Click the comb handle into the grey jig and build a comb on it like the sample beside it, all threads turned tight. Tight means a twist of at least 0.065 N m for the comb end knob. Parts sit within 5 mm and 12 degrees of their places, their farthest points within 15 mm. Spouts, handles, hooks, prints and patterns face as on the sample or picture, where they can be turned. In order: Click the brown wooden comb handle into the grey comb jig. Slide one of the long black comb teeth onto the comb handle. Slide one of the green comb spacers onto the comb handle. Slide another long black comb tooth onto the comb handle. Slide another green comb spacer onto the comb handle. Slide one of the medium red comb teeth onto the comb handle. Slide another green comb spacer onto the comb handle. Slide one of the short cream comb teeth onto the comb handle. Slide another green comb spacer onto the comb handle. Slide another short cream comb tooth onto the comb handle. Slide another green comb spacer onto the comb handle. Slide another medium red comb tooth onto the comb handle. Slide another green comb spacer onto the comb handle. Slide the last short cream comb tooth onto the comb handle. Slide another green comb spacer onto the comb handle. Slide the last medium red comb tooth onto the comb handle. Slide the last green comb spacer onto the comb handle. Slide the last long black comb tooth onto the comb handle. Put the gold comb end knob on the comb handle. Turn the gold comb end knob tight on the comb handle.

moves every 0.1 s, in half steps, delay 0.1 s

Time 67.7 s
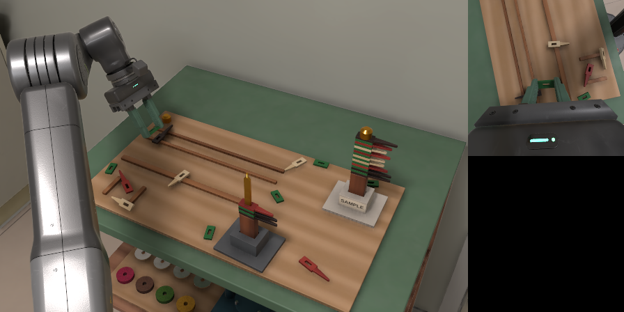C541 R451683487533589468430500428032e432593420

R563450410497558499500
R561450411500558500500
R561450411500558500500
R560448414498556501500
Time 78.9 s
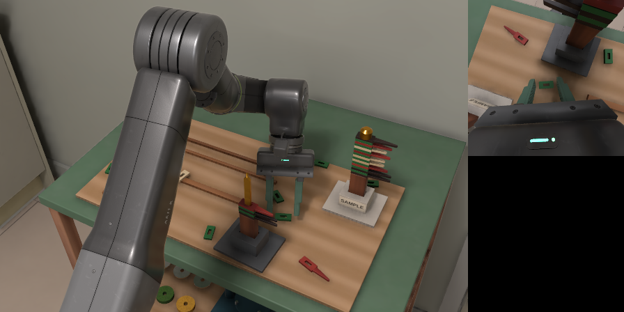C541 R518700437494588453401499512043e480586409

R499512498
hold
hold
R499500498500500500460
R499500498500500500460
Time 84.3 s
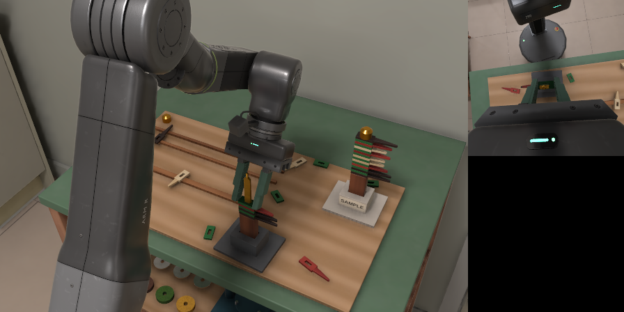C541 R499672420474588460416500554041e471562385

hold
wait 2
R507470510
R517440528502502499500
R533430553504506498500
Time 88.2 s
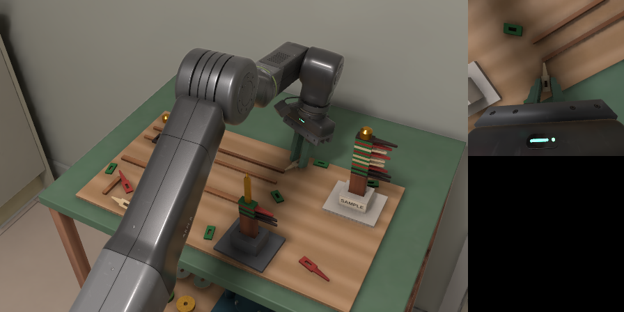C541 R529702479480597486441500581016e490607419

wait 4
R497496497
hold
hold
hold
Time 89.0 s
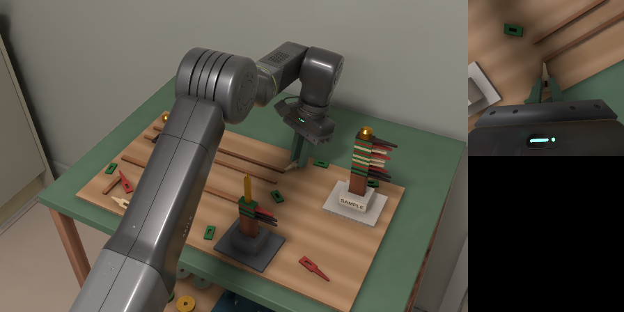C541 R529702479480597486441500581016e490607419

R497470493
R491442484500494500500
R478426457500472500500
R469426437500450500500
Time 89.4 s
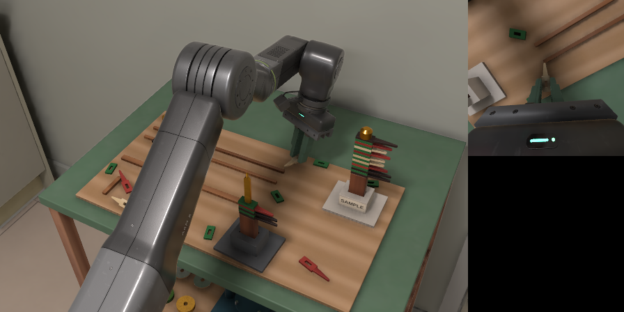C541 R528694477481597485437500578016e487598415

R466428430498434501500
R469436431497426499500
R470442433499424498500
R469440431500424500500
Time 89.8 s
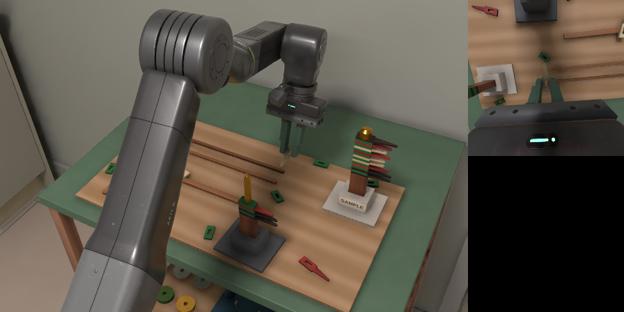C541 R521679462491597478407500537016e478579404

R470440433498424501500
R469440435498426501500
R469442435500426500500
R469440435500424500500
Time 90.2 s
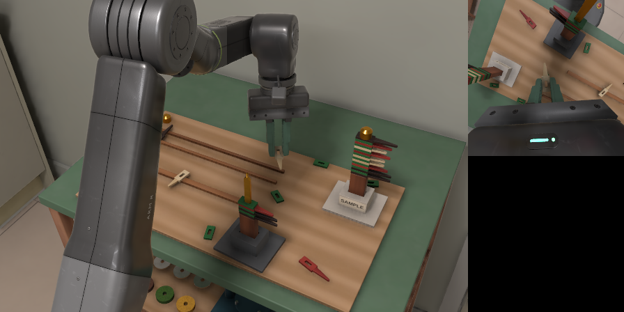C541 R514666447504597476402500481016e468564389

R469440435499424498500
R469442435500426500500
R466448430498432501500
R464458429498442501500
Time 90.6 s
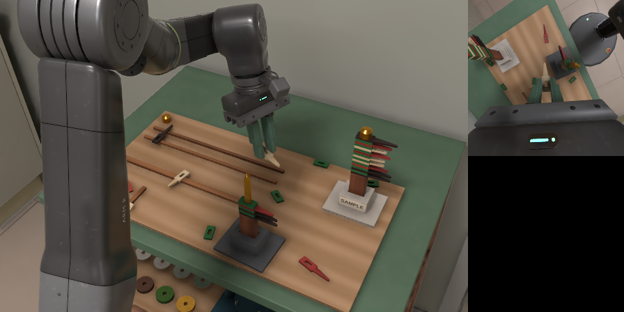C541 R507654433517597483428500430016e458552368

R468484438500464500500
R476508452500486500500
R487512475
R495504494
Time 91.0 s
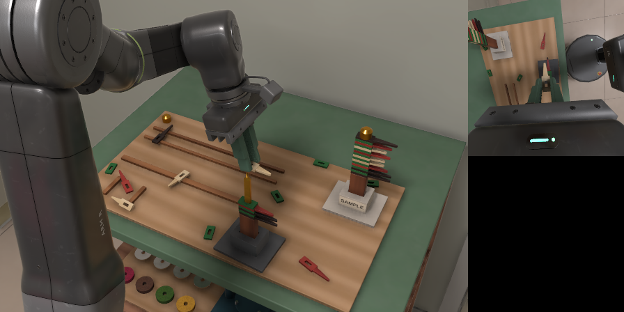C541 R501651421521597487446500416016e454548357

hold
hold
hold
R502502499
R502504499
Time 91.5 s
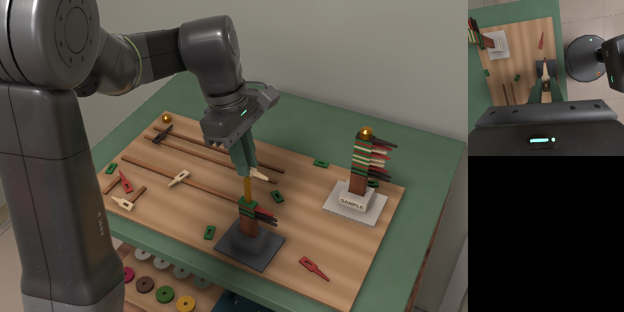C541 R501652421520597487446500416016e454548357

R499506498
R499508498
R500508500
R500508500
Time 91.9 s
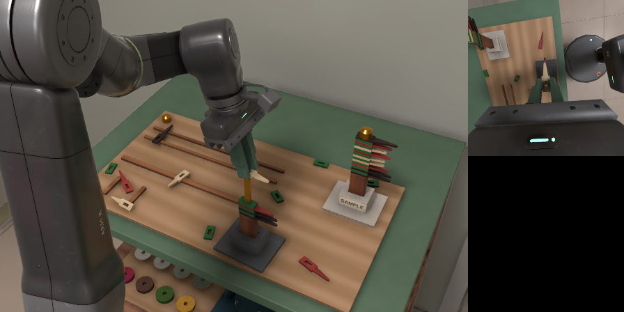C541 R501653421520597487446500416016e455549358

R499508498
R499508498
R499508498
R499508498
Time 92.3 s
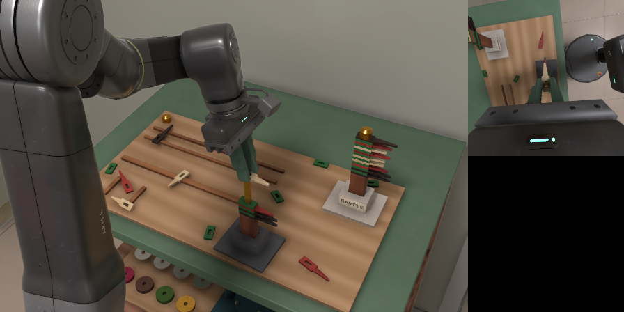C541 R501655421520597487446500416016e455549359

R499508498
R499508498
hold
hold
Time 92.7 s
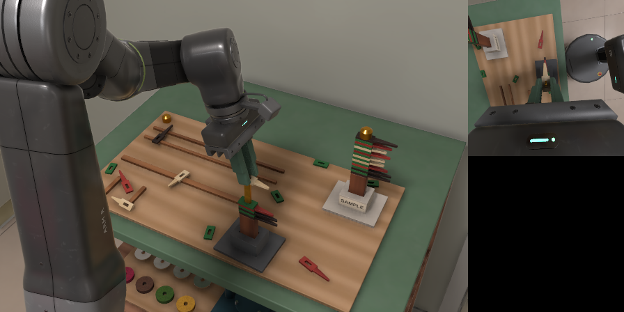C541 R501657421520597487446500416016e455549360

hold
R499532498
R500562500
R500562500
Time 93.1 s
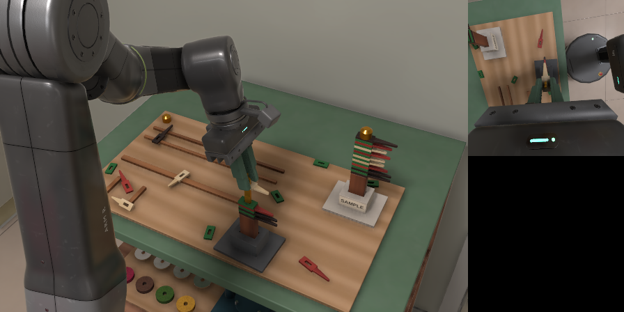C541 R501664421520597486446500416016e456551364

R499546498500500500510
R498524496500500500509
R499506498
hold
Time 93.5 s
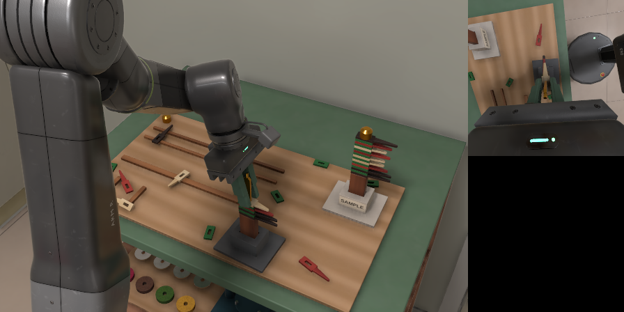C541 R501671421520597486446499416025e457552368

hold
hold
hold
R499500498
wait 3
R499470498502500499503
R500436500
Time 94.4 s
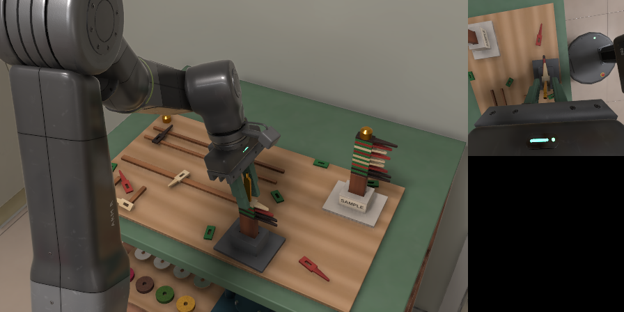C541 R501668421520597487446500416025e457551367

R496408502499502498500
R489402509497508497500
R466444537496518495500
R451498566494528492500
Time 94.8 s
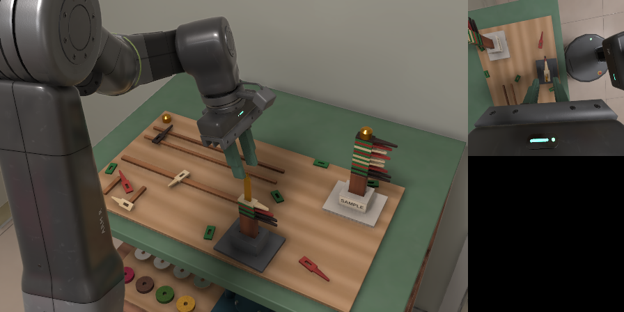C541 R498651424522596484440500420028e454549360

R461544579491532491500
R484570577490532492500
R518582564490532492500
R547584551492532493500
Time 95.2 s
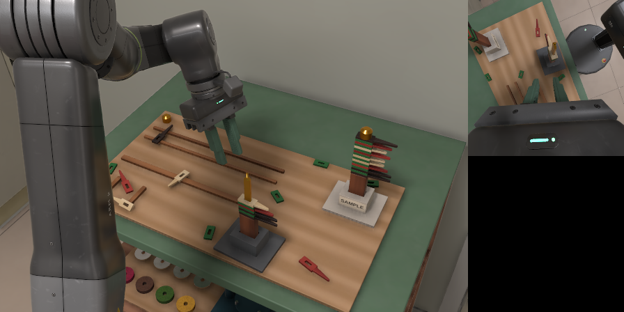C541 R494664441523593471422500437028e455560385

R567582538492532493500
R575578530490532493500
R571578527491530495500
R563580524494524496500
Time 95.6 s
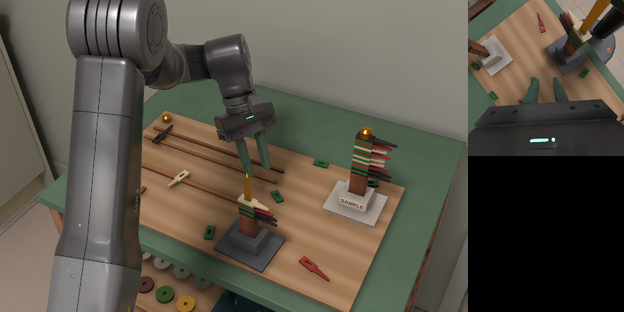C541 R510682449519589459409500458028e466577405

R544570515497514497500
R523552507
R507526501
R502506499500500500500
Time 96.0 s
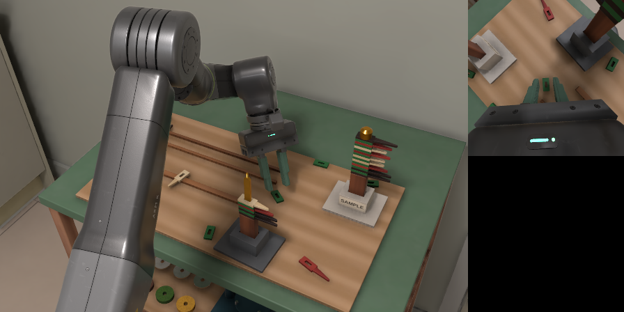C541 R516694452517588456407500464028e471587413

hold
hold
R499514498
R500530500500498500500
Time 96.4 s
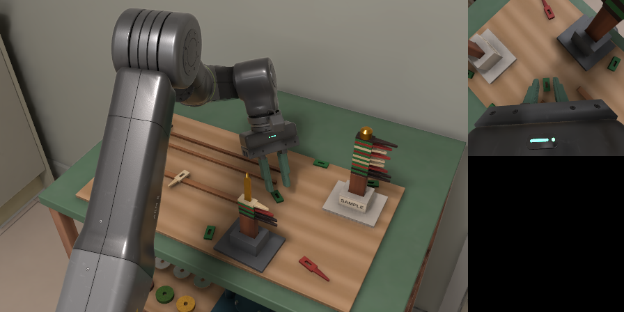C541 R516696452517588456407500464028e472588413

R500532500
R499524498
R499512498
hold
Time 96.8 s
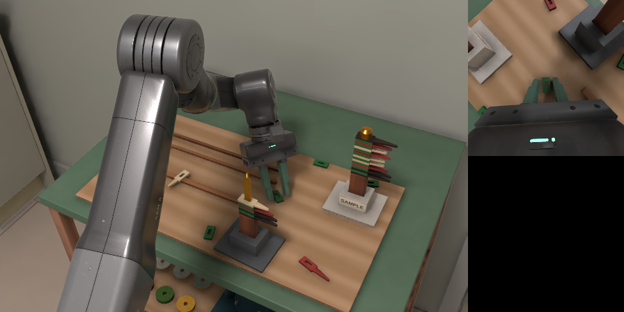C541 R516701452517588456407499463028e472591416

hold
R499498498502500499472
hold
R499498498500500500500
